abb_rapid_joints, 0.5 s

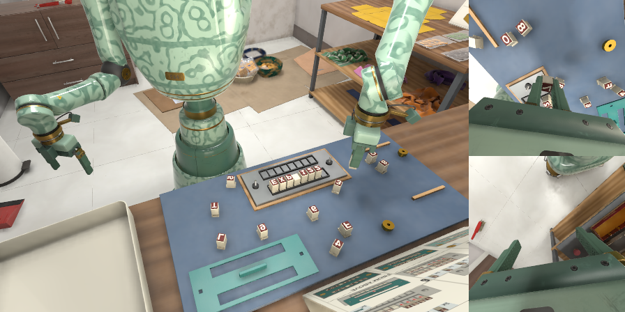R joints 6 -1 12 101 134 127 123, 365 -303 2, 0 0 -100, 0 100 0, 110. L joints 45 93 -80 107 -118 60 84, 288 512 96, 0 0 -100, 99 -14 0, 19. Torso joints 375. Base. Camera 829 348 585, -70 -19 -69, -22 97 -5
T_ROB_R: MoveAbsJ [5.7,-1.0,12.0,101.2,134.2,126.5,123.0], vmax, fine, tool0;
T_ROB_R: g_MoveTo 110.0;
T_ROB_L: MoveAbsJ [45.4,92.6,-79.7,106.9,-117.7,60.4,84.4], vmax, fine, tool0;
T_ROB_L: g_MoveTo 18.9;
Set_torso [374.5];
Set_base [0.0,0.0,0.0];

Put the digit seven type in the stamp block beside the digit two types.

T_ROB_L: MoveAbsJ [43.8,88.6,-79.2,116.5,-129.9,64.5,139.3], vmax, fine, tool0;
T_ROB_L: g_MoveTo 11.0;
